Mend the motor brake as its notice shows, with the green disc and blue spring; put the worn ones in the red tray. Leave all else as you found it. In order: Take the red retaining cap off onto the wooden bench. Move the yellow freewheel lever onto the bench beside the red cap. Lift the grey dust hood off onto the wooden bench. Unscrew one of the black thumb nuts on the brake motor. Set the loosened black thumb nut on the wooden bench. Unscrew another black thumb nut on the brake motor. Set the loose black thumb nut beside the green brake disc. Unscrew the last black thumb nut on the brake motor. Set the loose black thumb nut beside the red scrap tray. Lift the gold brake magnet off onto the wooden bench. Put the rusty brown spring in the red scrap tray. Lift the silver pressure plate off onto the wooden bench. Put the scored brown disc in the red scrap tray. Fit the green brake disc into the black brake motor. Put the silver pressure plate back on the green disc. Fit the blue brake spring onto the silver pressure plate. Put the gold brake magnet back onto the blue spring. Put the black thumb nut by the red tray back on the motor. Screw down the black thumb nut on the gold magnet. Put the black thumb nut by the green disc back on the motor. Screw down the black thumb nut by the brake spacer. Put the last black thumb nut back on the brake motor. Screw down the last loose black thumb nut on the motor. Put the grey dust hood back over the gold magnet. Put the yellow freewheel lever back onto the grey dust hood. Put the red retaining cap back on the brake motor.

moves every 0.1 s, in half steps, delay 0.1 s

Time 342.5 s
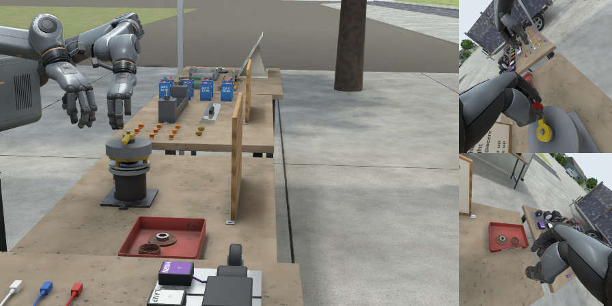C515 R410569588500600500569500428033t517522623i526571624m506571624r487540567e301516591 L422581646501600499496501600013t516470624i525440625m506440624r487458556e411527758

L524480542
L514504523
L505516508
hold
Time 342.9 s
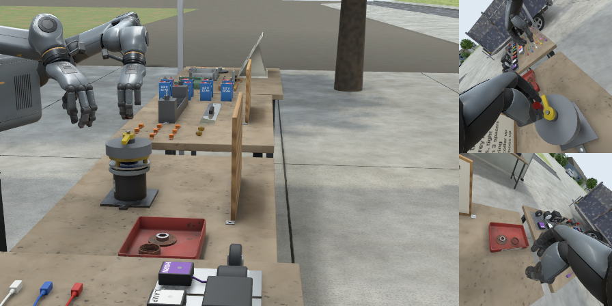C515 R410569588500600500569500428033t517522623i526571624m506571624r487540567e301516591 L426579653500600500496500600013t516470624i525440625m506440624r487458556e409527766

hold
L500500500t504479493i499512496r500499500
hold
hold
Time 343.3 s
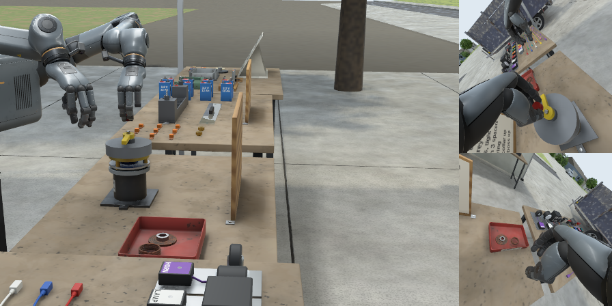C515 R410569588500600500569500428033t517522623i526571624m506571624r487540567e301516591 L426579653500600500496500600013t516470624i525440625m506440624r486458556e410527766

hold
L500512500498500504500
L500526500497500506500
L502534502499500506500
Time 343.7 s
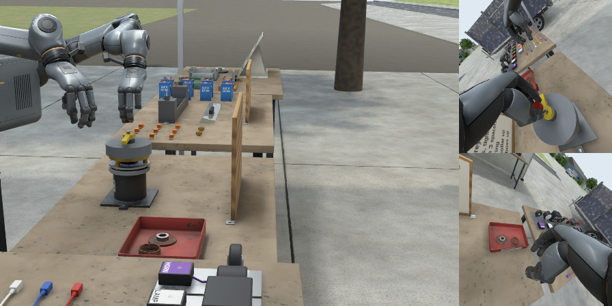C515 R410569588500600500569500428033t517522623i526571624m506571624r487540567e301516591 L426581653498600499496501600013t517469624i525439625m506440624r486457556e410528766

L502532500
L500526500
L498516500
hold
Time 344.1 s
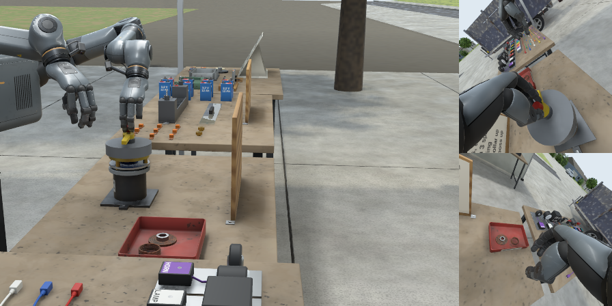C515 R410569588500600500569500428033t517522623i526571624m506571624r487540567e301516591 L426588653496600499496501600013t517469624i525440625m506440624r486457556e411531766

hold
L500502500
hold
hold
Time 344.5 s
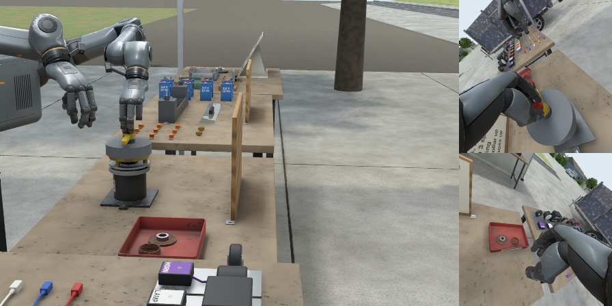C515 R410569588500600500569500428033t517522623i526571624m506571624r487540567e301516591 L426588653496600499496501600013t517469624i525439625m506440624r486457556e411531766

L500502500
L500504500
L500506500
L500506500
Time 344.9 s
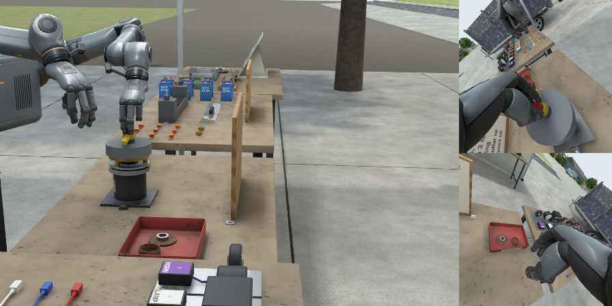C515 R410569588500600500569500428033t517522623i526571624m506571624r487540567e301516591 L426589653496600499496501600013t517469624i525439625m506440624r486457556e411531766

Le498494500
hold
L500504500500500500500
hold
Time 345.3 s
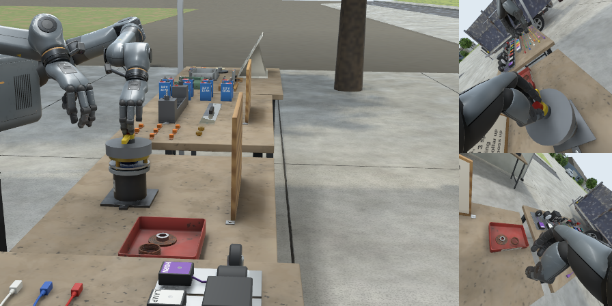C515 R410569588500600500569500428033t517522623i526571624m506571624r487540567e301516591 L426589653497600499496501600013t517470624i525440625m506441624r486457556e411531766

Lt501484496i499510497m500506498
L500502500t500495499i500503499m500502499
L500500500t500501500i500499500m500499500
Lt500501500m500499500
Lt500502500i500498500m500498500
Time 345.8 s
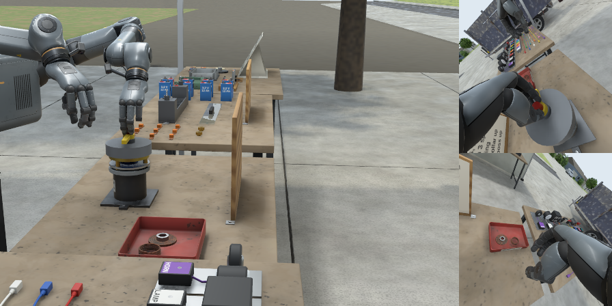C515 R410569588500600500569500428033t517522623i526571624m506571624r487540567e301516591 L426589653496600499496501600016t517471624i525438625m506440625r486457556e411531766

L500498500t500502500i500498500m500498500
L500496500t500505500i501493500m500493500r500501502
L500488500500500498500t500507500i501491500m500490500r500501505
L500480498502500496500t500504500m500492500r500503506
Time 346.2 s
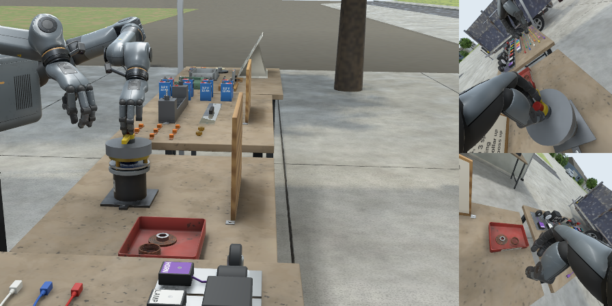C515 R410569588500600500569500428033t517522623i526571624m506571624r487540567e301516591 L426589653496600499496501600024t517475624i525434625m506435625r487458557e411531766

L499476492501500494500i500497499r500502506
L500480484502500496500r500501505
L503488474r500500504
L507496469
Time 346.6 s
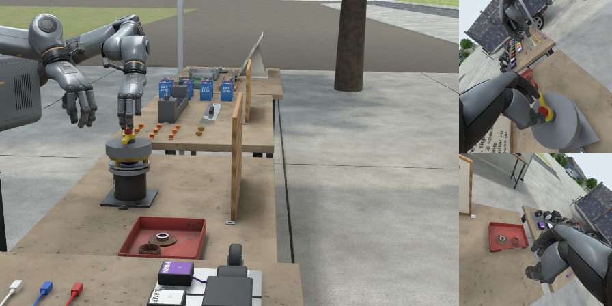C515 R410569588500600500569500428033t517522623i526571624m506571624r487540567e301516591 L426584651500600500496500600032t517478624i526429624m506429625r487460565e411529764

L504508478
L501514490
L502514498
L500516500
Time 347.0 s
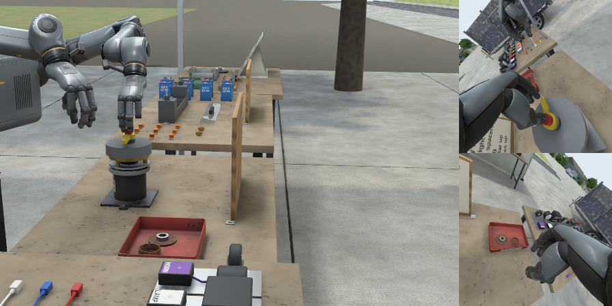C515 R410569588500600500569500428033t517522623i526571624m506571624r487540567e301516591 L427585647500600500496500600033t517478624i526429624m506429625r487460566e412530759

L500522500t500499499
L502526500500500500500
L502528502
L502532502
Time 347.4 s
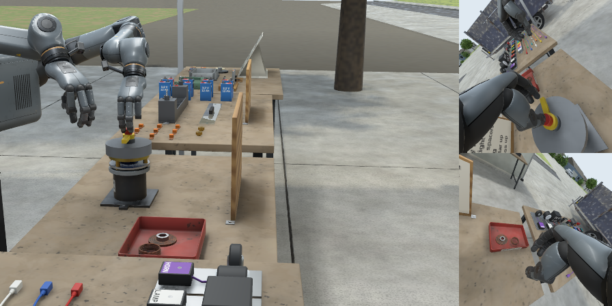C515 R409569588500600500569500428033t517522623i526571624m506571624r487540567e301516591 L427586647501600500496500600033t516479623i526429624m506429625r487460566e412530759

Lt501497500
Lt501497501
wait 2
L502520500e500500504
L502508502t501497501e499496506
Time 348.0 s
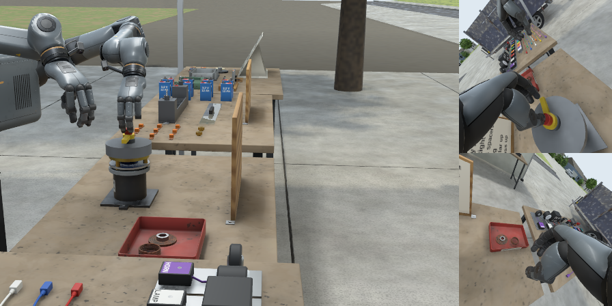C515 R409569589500600500569500428033t517522623i526571624m506571624r487540567e301516591 L427586647501600501496499600032t516478623i526429624m506429625r487460566e412530759

L501498508
L498492518t501497500
L495490531t501499500
L493496535t500501499
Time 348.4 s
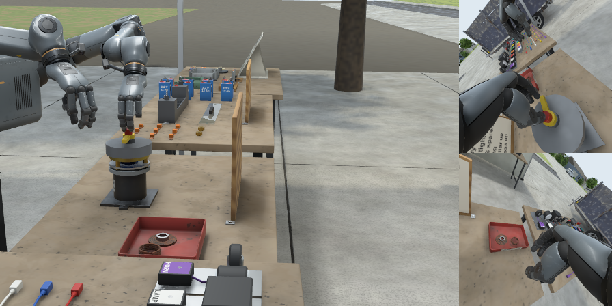C515 R410569588500600500569500427033t517522623i526571624m506571624r487540567e301516591 L427585649500600500496500600030t517475624i526429624m506429625r487460566e411529761

L496510524
L499522510t499502500
L500524502
L500520500
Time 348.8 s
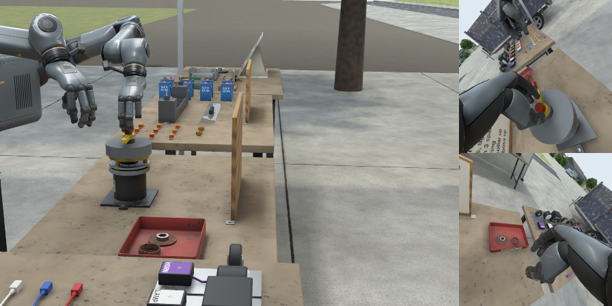C515 R410569588500600500569500428033t517522623i526571624m506571624r487540567e301516591 L426587654500600500496500600031t517476623i526429624m506429625r487460566e411530766

L498512500
hold
hold
Lt500496500i500501500m500503500
Lt500494500i500504500m500505500
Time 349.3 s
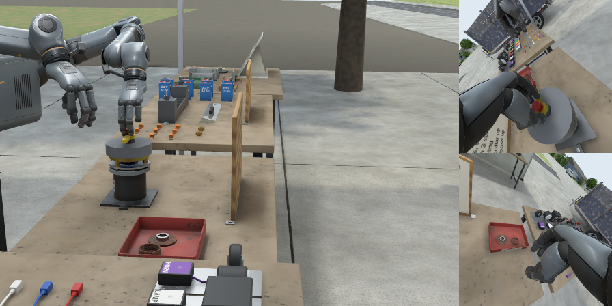C515 R410569588500600500569500428033t517522623i526571624m506571624r487540567e301516591 L426589654500600500496500600032t517477624i526429624m506429625r487460566e411531766

L500500500t500494500m500505500
Lt500495500i500504500m500505500
Lt500495500i500504500m500505500
Lt500495500i500504500m500505500
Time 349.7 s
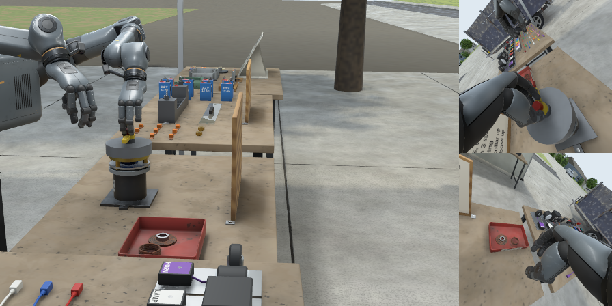C515 R410569588500600500569500428033t517522623i526571624m506571624r487540567e301516591 L426589654500600500496500600021t517471624i525433624m506434625r487460566e411531766

Lt500500499i500504500m500505500
Lt500501499i500504500m500505500
Lt500497499i500499500m500501499
Lt501490498i500501499m500502498r500500499
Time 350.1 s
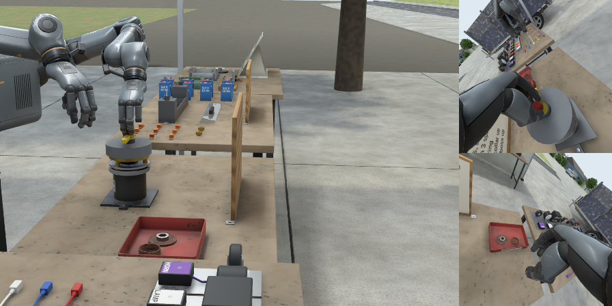C515 R410569588500600500569500428033t517522623i526571624m506571624r487540567e301516591 L426589654500600500496500600016t517471624i525437625m506439625r487460566e411531766

Lt502483496i500504499m500504498r500500497
Lt502480494i499507498m500507497
Lt502482495r500500497
Lm500508497r500500497
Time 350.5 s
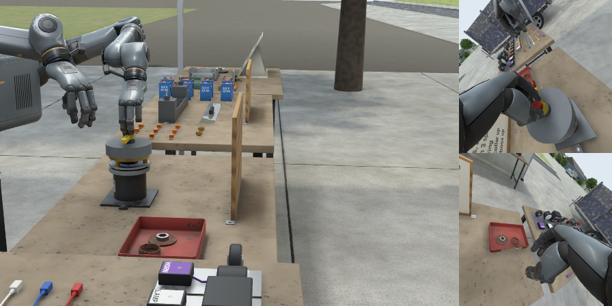C515 R410569588500600500569500428033t517522623i526571624m506571624r487540567e301516591 L426589654500600500496500600013t517468623i525437624m506439624r487460564e411531766

hold
Lr500500497
Lr500500497
hold
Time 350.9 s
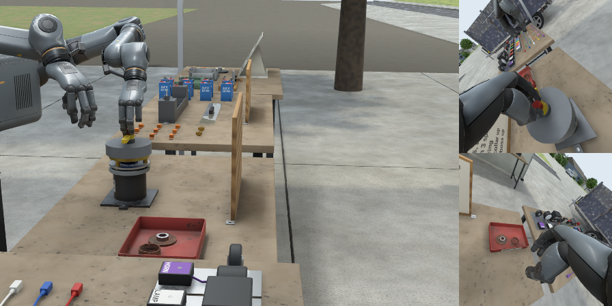C515 R410569588500600500569500428033t517522623i526571624m506571624r487540567e301516591 L426589654500600500496500600013t517468624i525437624m506439624r487460561e411531766

Lr500499498
hold
L500498498
L500496500r500499499
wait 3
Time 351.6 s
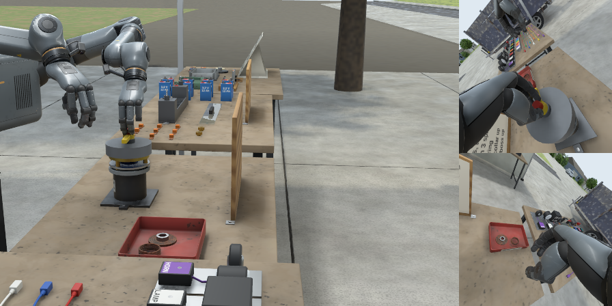C515 R410569588500600500569500428033t517522623i526571624m506571624r487540567e301516591 L426589654500600500496500600014t517468624i525437624m506439625r487458557e411531766

Lt501492498i500504499m500504498
L500500500t500501500i500501500m500501500
Li500499500m500499500
Lt500501500i500498500m500498500
L500498500t500501500i500497500m500497500
L500496500t500502500i500497500m500497500
L500496500t500509499i501492500m500491500r500501504
L500496500r500501505
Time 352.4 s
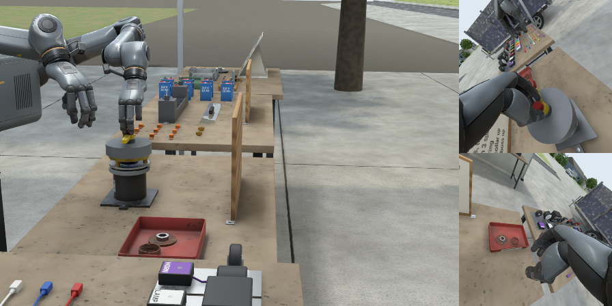C515 R410569588500600500569500428033t517522623i526571624m506571624r487540567e301516591 L426589654500600500496500600021t516472624i525433624m506435625r487458557e411530766

Lt500506500i500496500r500501505
Lr500501505
Lr500501505
hold
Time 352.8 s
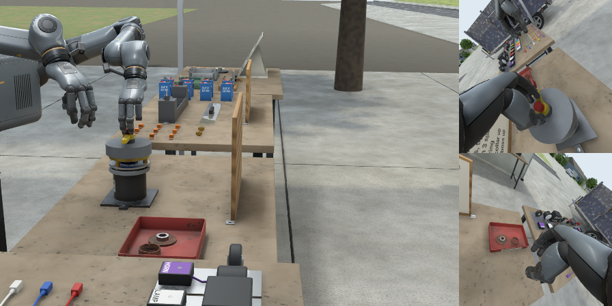C515 R410569588500600500569500428033t517522623i526571624m506571624r487540567e301516591 L426588654500600500496500600034t516479624i526428624m506428625r487460564e411530766

L498496500
L498486500
L500472502e494484501
L505450512
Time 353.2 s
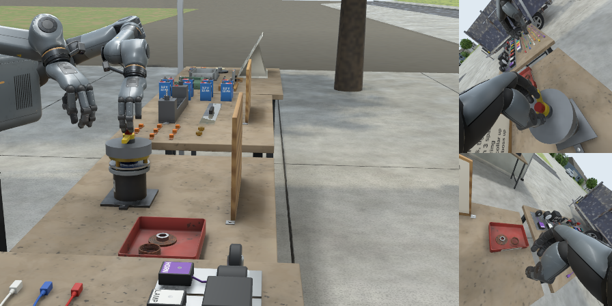C515 R410569588500600500569500428033t517522623i526571624m506571624r487540567e301516591 L426586654500600500496500600034t516479624i526428624m506428625r487460567e411530766

L510434523
L516430537
L520436544
L516454537
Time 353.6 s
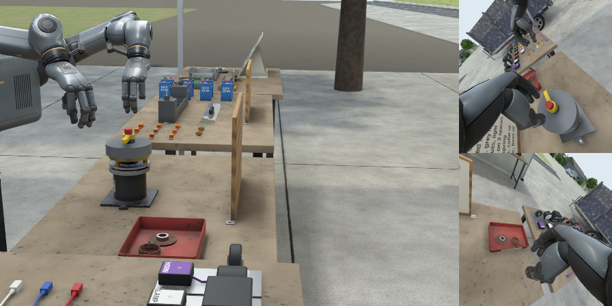C515 R410569588500600500569500428033t517522623i526571624m506571624r487540567e301516591 L429572660500600499496501600034t516479624i526428624m506428625r487460567e408526771

L510472521
L505486508
hold
hold
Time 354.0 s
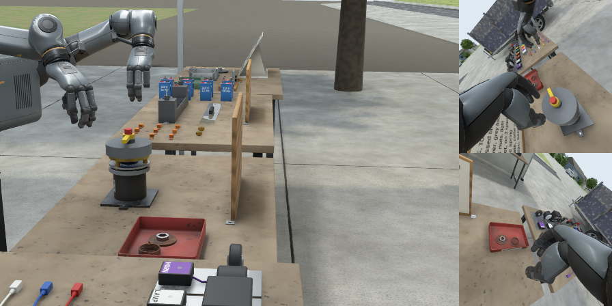C515 R410569588500600500569500428033t517522623i526571624m506571624r487540567e301516591 L431567664500600500496500600034t516479624i526428624m506428625r487460567e406525774

hold
hold
hold
hold
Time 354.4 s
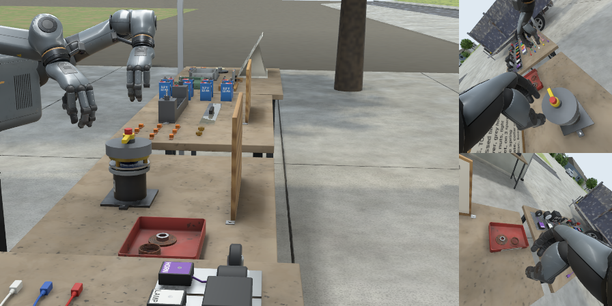C515 R410569588500600500569500428033t517522623i526571624m506571624r487540567e301516591 L431567664500600500496500600034t516479624i526428624m506428625r487460567e406525774

hold
hold
L500500502
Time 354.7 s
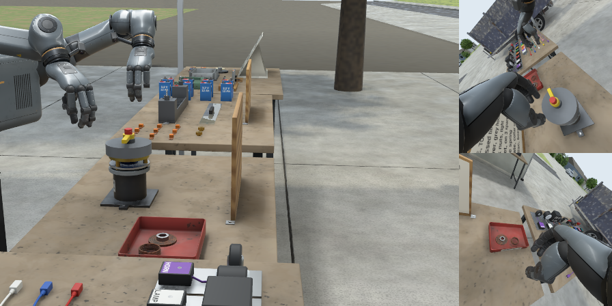C515 R410569588500600500569500428033t517522623i526571624m506571624r487540567e301516591 L431567664500600500496500600034t516479624i526428624m506428625r487460567e407525774

done
